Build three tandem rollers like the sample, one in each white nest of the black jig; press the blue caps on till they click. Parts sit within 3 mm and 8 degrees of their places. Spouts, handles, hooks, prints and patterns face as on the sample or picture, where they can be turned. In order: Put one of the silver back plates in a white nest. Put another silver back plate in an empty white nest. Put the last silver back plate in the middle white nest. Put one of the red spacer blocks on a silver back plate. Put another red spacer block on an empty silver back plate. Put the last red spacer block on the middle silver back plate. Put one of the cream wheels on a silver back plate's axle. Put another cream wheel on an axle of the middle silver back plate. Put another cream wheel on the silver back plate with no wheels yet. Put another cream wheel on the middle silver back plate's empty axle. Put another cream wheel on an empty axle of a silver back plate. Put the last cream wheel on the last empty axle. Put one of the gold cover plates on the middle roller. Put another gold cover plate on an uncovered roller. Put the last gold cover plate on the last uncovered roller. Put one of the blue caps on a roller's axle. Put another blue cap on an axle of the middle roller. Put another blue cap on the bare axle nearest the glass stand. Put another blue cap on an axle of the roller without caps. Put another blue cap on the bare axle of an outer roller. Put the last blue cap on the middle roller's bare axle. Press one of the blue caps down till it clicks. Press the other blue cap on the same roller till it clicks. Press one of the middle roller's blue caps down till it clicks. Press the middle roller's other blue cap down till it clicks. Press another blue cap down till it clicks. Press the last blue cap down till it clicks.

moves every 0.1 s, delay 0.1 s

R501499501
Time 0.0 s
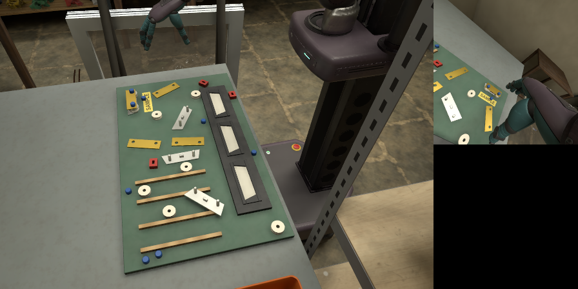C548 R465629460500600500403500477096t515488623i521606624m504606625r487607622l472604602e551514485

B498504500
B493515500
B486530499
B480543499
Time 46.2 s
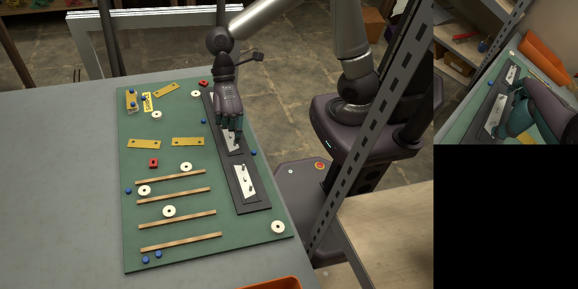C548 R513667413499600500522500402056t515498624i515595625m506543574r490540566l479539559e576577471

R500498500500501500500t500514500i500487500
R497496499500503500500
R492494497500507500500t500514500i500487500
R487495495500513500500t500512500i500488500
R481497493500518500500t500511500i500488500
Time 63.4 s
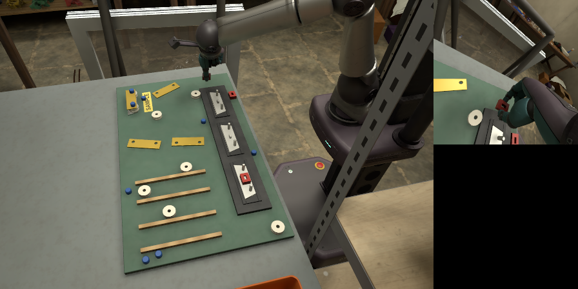C548 R494666473500600500497500600007t515532624i516564625m507544563r490542556l478542551e575576425

R506499490500475500500
R506499490500475500500
R506499490500474500500
R506500490500474500500
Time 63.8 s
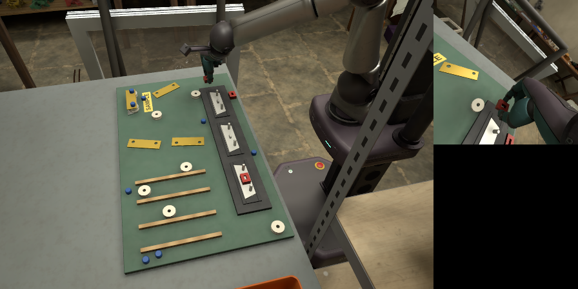C548 R495666469500600500469500595007t515532624i516564625m507545562r490543556l478542551e583572429

R506500491500474501500
R506499491500474501500
R505499490499474501500
R505499490500474500500
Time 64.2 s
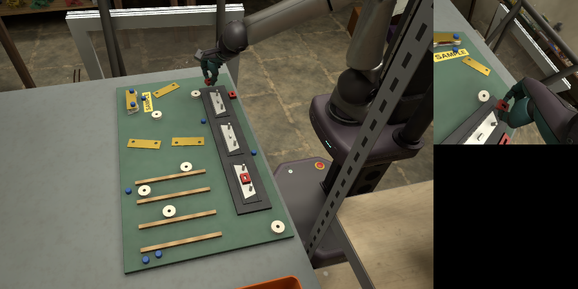C548 R497666466500600500443500582007t515532624i516564625m507545562r490543556l478542551e591569433

R505499490500475500500
R506499491500475500500
R506499490500474500500
R506499491500474500500
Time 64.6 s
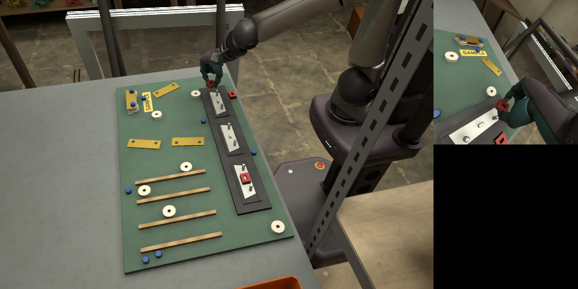C548 R498666463500600500422500563007t515532624i516564625m507545562r490543556l478542551e596568438

R505499490500474500500
R505499490500474501500
R505499490500474501500
R505499490500474501500
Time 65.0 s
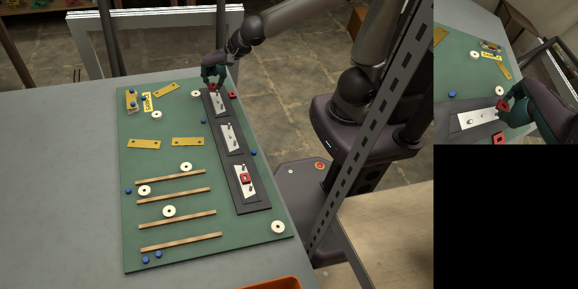C548 R500666459500600500408500539007t515532624i516564625m507545562r490543556l478542551e601567441

R505499491500474500500
R505500491500474500500
R505499490500474500500
R505500490500474500500
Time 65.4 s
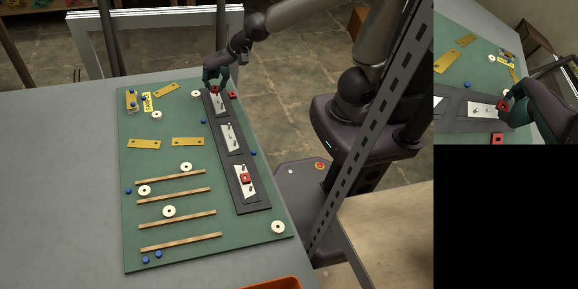C548 R501666456500600500401500512007t515532624i516564625m507545562r490543556l478542551e603567443

R505501491500476501500
R504504493499480501500
R503508495499486501500
R502512497500491500500
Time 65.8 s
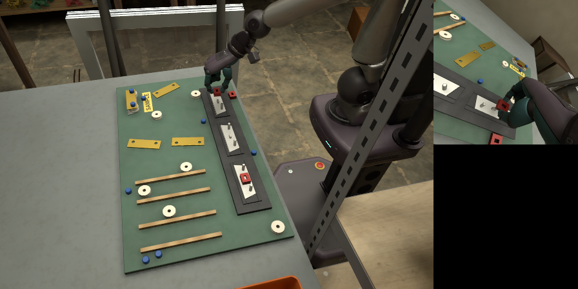C548 R503666453500600500401500485007t515532624i516564625m507545562r490543556l478542551e602567444

R501511499
hold
R501502500
hold
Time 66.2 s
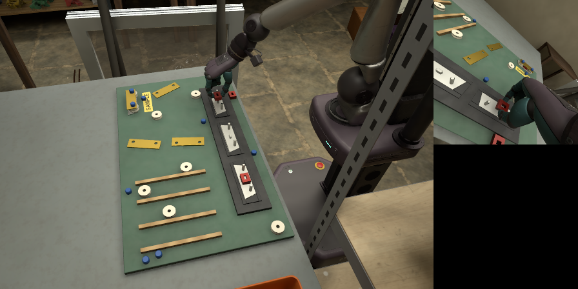C548 R503669452500600500403500478007t515532624i516564625m507545562r490543556l478542551e599567444

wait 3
R501501500
R502502500
R502503500
R502503500500501500500
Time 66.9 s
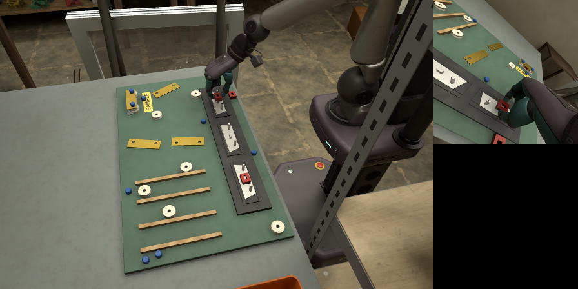C548 R503670452500600500403500478007t515532624i516564625m507545562r490543556l478542551e599567444

R501503500
R501504500
R501504500
R501505500
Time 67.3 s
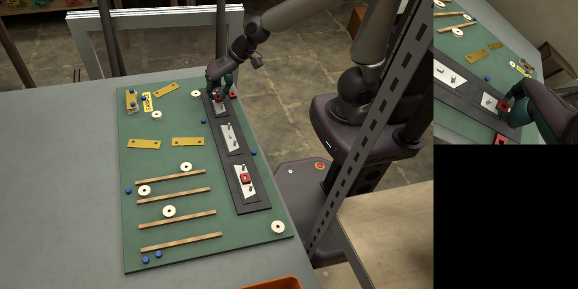C548 R503671452500600500402500478007t515532624i516564625m507545562r490543556l478542551e599567444

R501504501
R501504501
R501504501
R501504500
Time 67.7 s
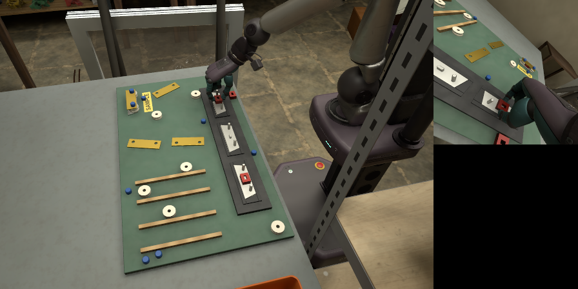C548 R503672452500600500402500478007t515532624i516564625m507545562r490543556l478542551e598567444

hold
hold
hold
hold
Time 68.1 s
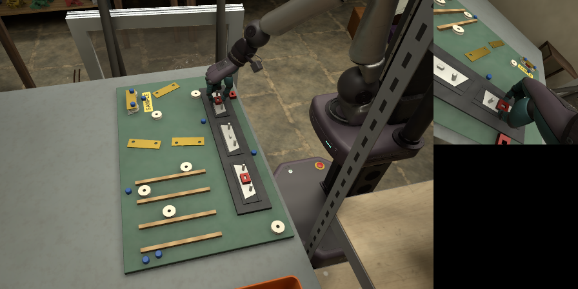C548 R504674452500600500402500478007t515532624i516564625m507545562r490543556l478542551e597567444

Rt501505499i501495499
R501499501t501500500i500499500
R501497501t500498500i500502500
R500494501t500496500i500504500
R500489500t500488500i500509500m500499503r500499502l500499501
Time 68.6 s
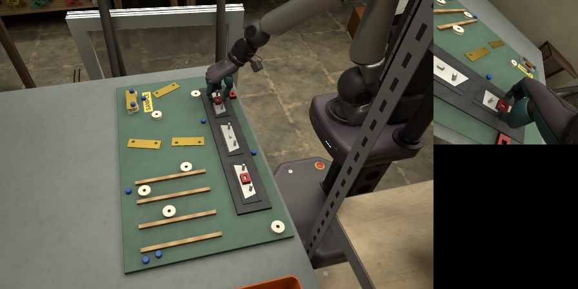C548 R504673452500600500402500478009t515531624i515566625m507545562r490543556l478542551e597567444

R501484500i500509500m500499507r500497503l501497503
R502481501500503500500t500492500i500505500m500498507r500498506l501498505
R503482502501508500500t500498500m500499507r500499504
R504486504502514500500m500500505r500500503
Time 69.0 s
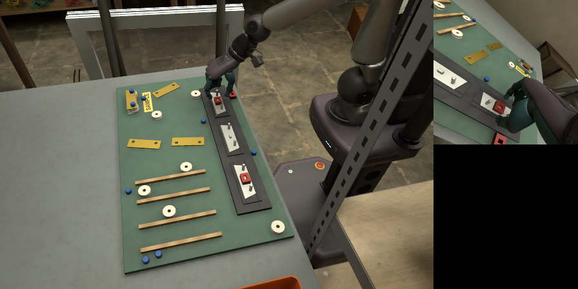C548 R504669452500600500402500480024t515520624i515575625m507543569r490541560l479539555e600567444

R506492505502519500500m500501504r500500502l500501503
R507496505503523500500r500500502
R507499505503524500500r500500502
R506499505503525500500r500500502l500500502
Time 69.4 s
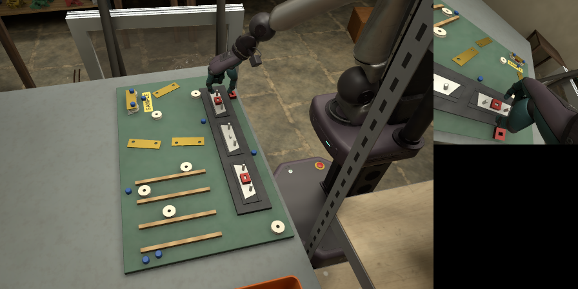C548 R506666454501600503400501500024t515520625i516574625m506544574r490541563l478540558e606567444

R506499506503526500500r500500502
R506499506503527500500r500500502
R506499507504527500500l501499501
R506499507504527500500
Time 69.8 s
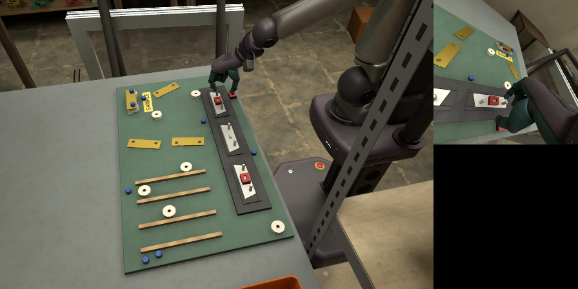C548 R508666455503600506404501528024t515520625i516574625m506544574r490541565l478540559e608567445

R506499508504527499500
R506499507504527499500
R506499507503528499500
R506500506503527498500
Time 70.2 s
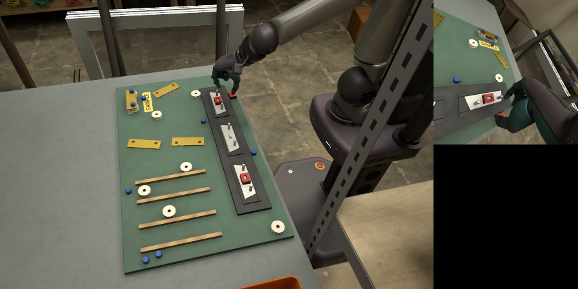C548 R510666457506599509416500554024t515520625i516574625m506544574r490541566l479539560e607567444

R506500507503527498500
R507500507503527497500
R507500507502527497500
R507500507502527497500
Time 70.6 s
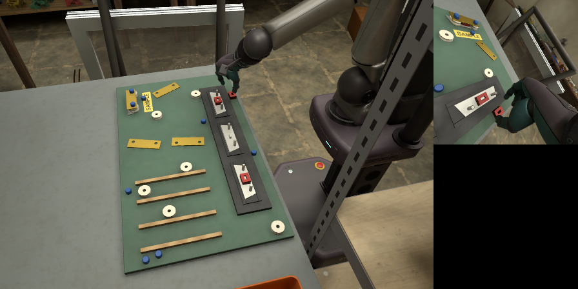C548 R512666459511599509436500577024t515520625i516574625m506544574r490541566l479539560e602567443

R507500507502526497500
R506500507502525497500
R506500506501524497500
R505506505501520497500
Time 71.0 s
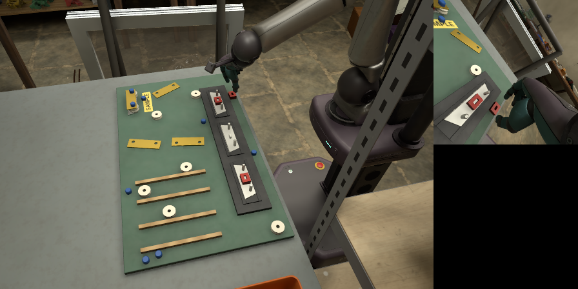C548 R514666461516598508457500590024t515520625i516574625m506544574r490541566l479539560e595568440

R504513504501516498500
R503519503
R502521502500505499500
R502516501
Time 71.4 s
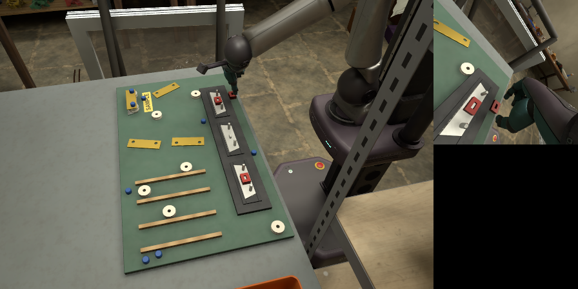C548 R515670462519598505476499597024t515520625i516574625m506544574r490541566l479539560e589569438

hold
hold
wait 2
R498501502t500502500i500499500
R496504503t500507499i500494499m500500499r500500499l500500498
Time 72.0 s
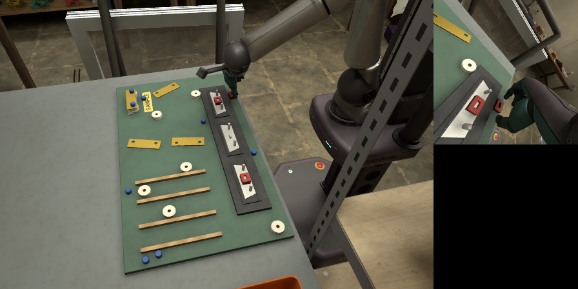C548 R515673462520598505477500597024t515520625i516574625m506544574r490541566l479539560e586570437

R496507504t500502500i500499500m500500501r500499500l500500499
R497510503t500506499i500495499m500500499r500500499l500500499
R499510502t500501500i499500500m500500501r500500501l500500501
R500508502t500505499i500495499m500500499r500500499l500500499
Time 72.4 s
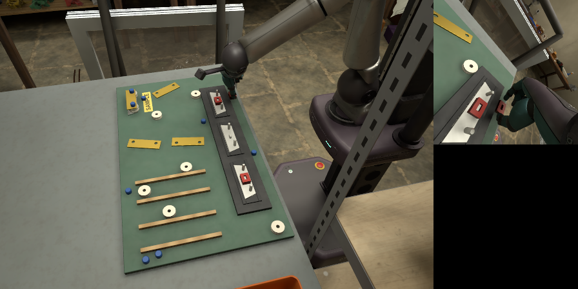C548 R514675463520598505477500597018t515524624i516571625m507544574r490540565l479539559e584571436

R500505501t500497501i500501501m500500501r500500501l500500501
Ri500501501
hold
Rt500498500
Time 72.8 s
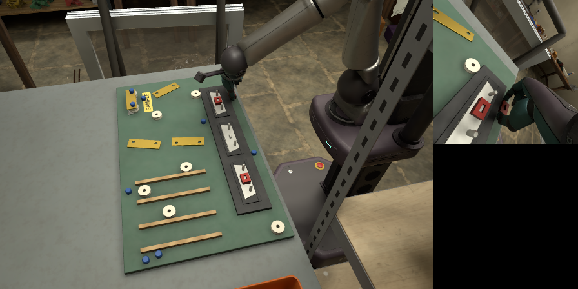C548 R514677463520598505477500597017t515525624i515571625m507543574r490540566l479539560e582571436

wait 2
R501500501t500506500i500494500
Rt500506500
Ri500494500
Rt500501500i500498500
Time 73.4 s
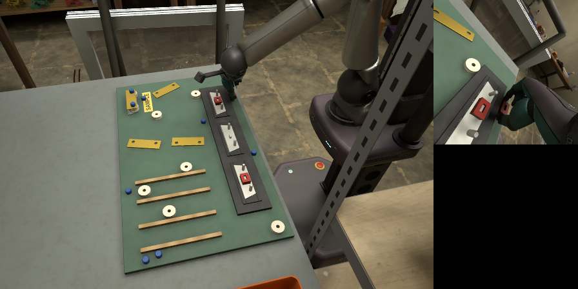C548 R514678463520598505477500597014t515526625i515568626m507544574r490540566l479539560e582571436

Rt500505499i500494499m500500499r500500499l500500499
Rt500509497i501490497m500500497r500500497l501500497
R501498500t501512497i502487496
R501495500m500500497r500500497
R501489500t501513497i502488497m500500497r500500497l501500497
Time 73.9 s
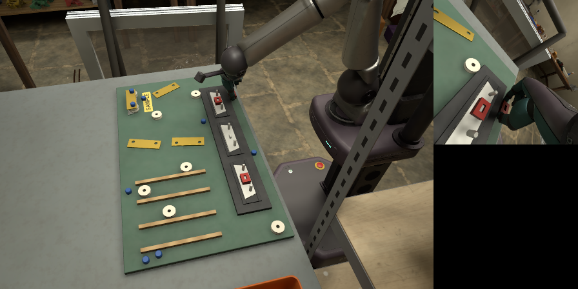C548 R514678463520598505477500597012t515527624i515566625m507544572r490540564l479539558e582571436

R501484500m500500497
R501475499m500500497r500500497
R500469495m500500497r500500497l500500498
R500472484
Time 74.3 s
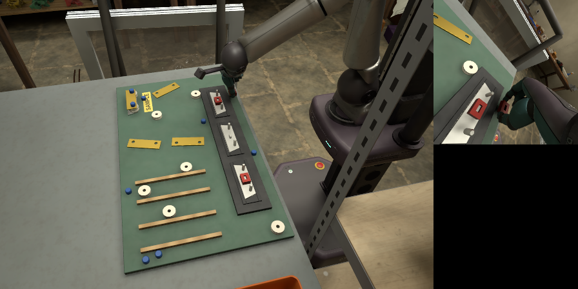C548 R514673463520598505477500597012t515528624i516566626m507544568r491540561l480539555e585570437

R499480470m500500497r500501497l500501498
R498490454
R497496441m500500497l500501499
R496498434
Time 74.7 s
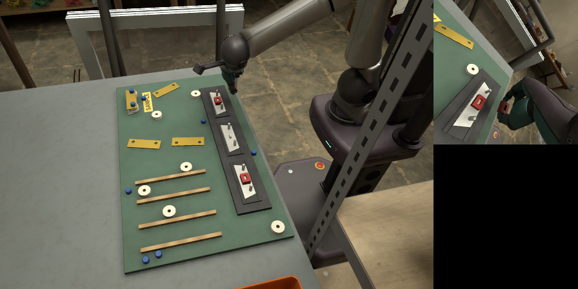C548 R513666455520598505477500597012t515528624i516566626m507544565r491541558l479540553e588569436

R496500430m500501498r499501499l500501499
R496500430
R497500430
R497502437
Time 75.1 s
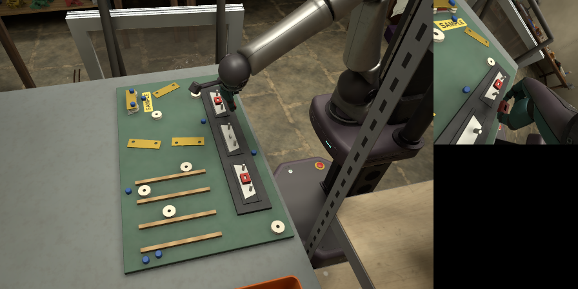C548 R512666434520598505477500597012t515528624i516566626m507545563r490541557l479541552e584571431

R498504447500501500500t502512497r500502499l500501499
R499509463
R500512478
R500511490
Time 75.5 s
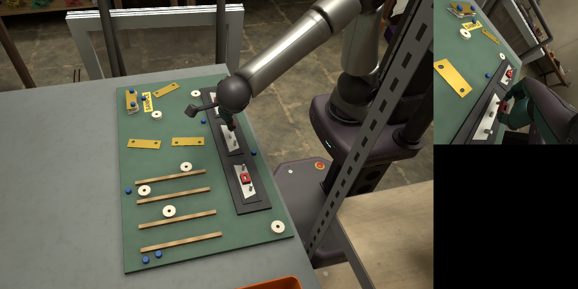C548 R511667415520598505478499597012t515528624i516566626m507545563r490543556l478542551e578575424

R500506497499500500500
hold
hold
hold
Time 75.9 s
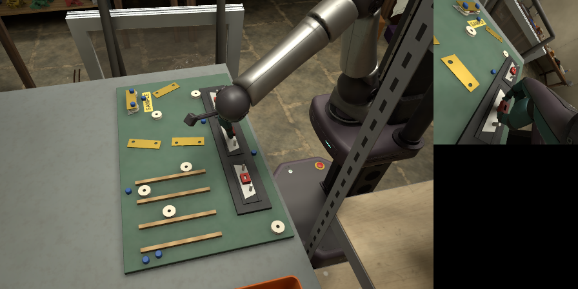C548 R511670413520598505478500598012t516528624i516566626m507545563r490543556l478542551e577576422

hold
R501502501
R501504501500499500500
R500506501
R500505501
R500505501
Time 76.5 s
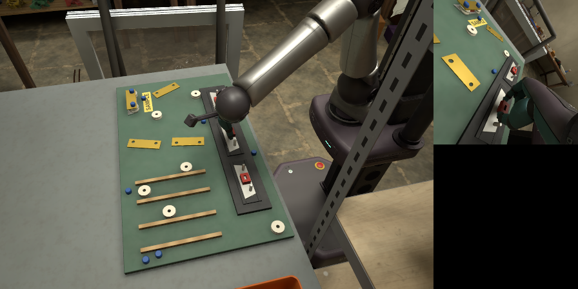C548 R511671413520598505477500597012t516528624i516566626m507545563r490543556l478542551e576576422

R501504501
R501504501
R501504501
R501504501
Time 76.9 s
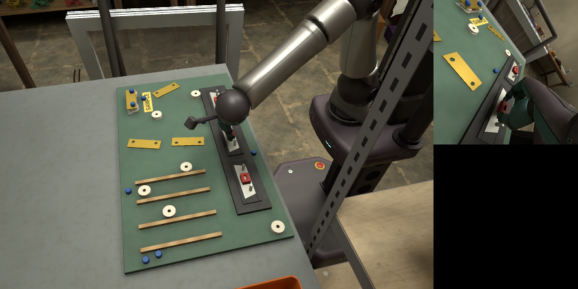C548 R510673413520598505477500597012t516528624i516566626m507545563r490543556l478542551e576576421

R501504501
hold
hold
hold
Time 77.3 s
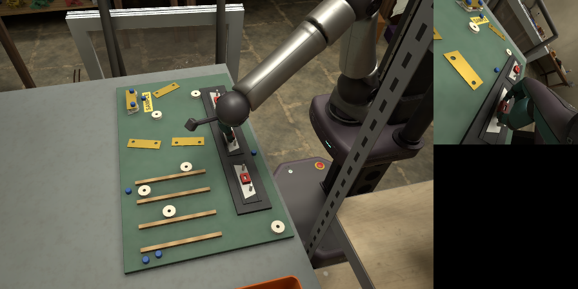C548 R510674413520598505477500597012t516528624i516566626m507545563r490543556l478542551e575577421

Rt500506499i500494499
R501499501t500499500i500499500
R501497501t500498500i500502500
R501495501t500496500i500504500
R500490501t500491500i500509500m500499503r500499502l500499501
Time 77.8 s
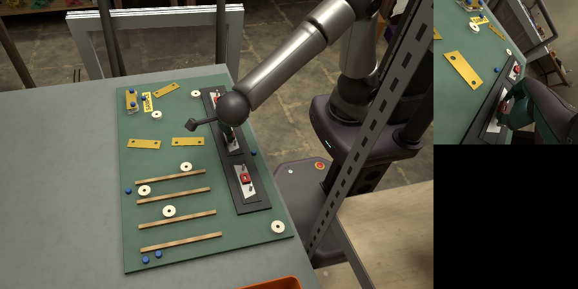C548 R511674413520598505477500597015t515526625i515567626m507545563r490543556l478542551e575577421

R499485502t500492500m500499507r500496504l501497503
R493481505499497501500t500495500m500499509r500499505l500499504
R485479509499494501500t499498500r500499503l500499503
R471484516499489503500m499500505r500501505l500499506
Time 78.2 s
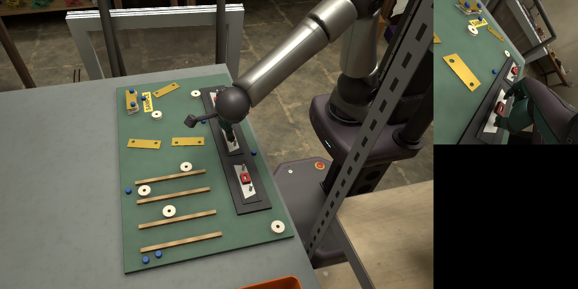C548 R510670413520598505476500597026t516518625i515575626m507543569r490540559l478540553e577576422

R458491522498485504500
R447496527498481506500
R442498529497478506500t500501500m500500501r500500502
R439499531497477507500
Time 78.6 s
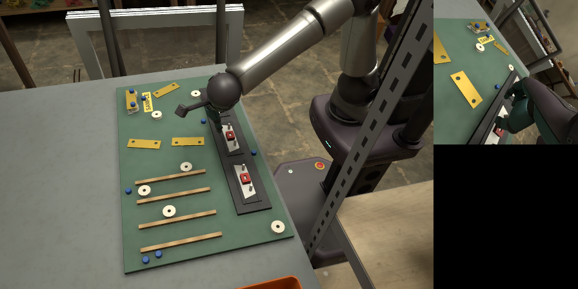C548 R498666418516599506463501593027t515518625i515576626m506543573r490541564l478539559e576576424

R438499532496476507500r500499501
R437499532496476507500r500499501
R438500532495476506500
R441507531495478506500
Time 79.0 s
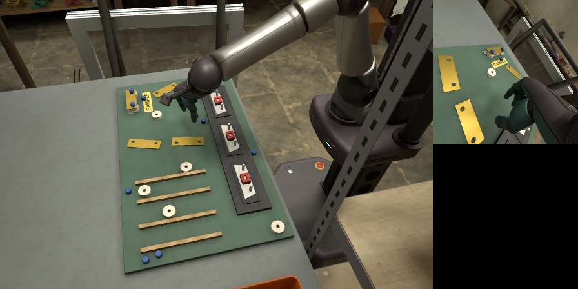C548 R479666428508600505441501580026t515518625i515576626m506543574r490541565l478539559e571577428

R446514528495480505500
R458519523496484505500
R470519516497488504500
R483513509
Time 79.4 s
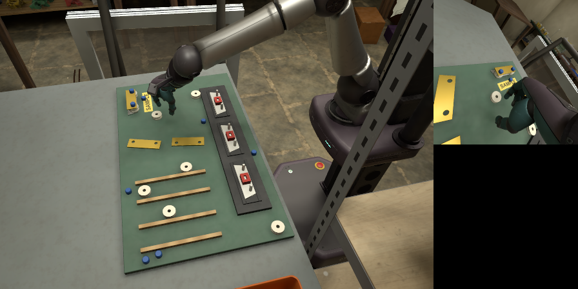C548 R461670437503600501424501565026t515518625i515576626m506543574r490540566l478539559e562581433

hold
hold
hold
hold
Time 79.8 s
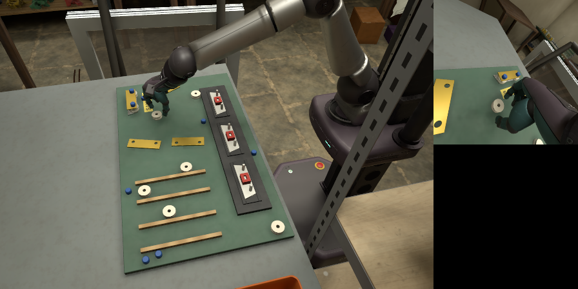C548 R456673439501600500420501560026t515518625i515576626m506543574r490540566l478539559e559582434

R498502500t500501500i500498500
R496504500t500506499i500493499m500500499r500500499
R496508500t500501500i500498500m500500501r500500501
R497510500500500501500t500501500i500499500
R499510500m500500501r500500501
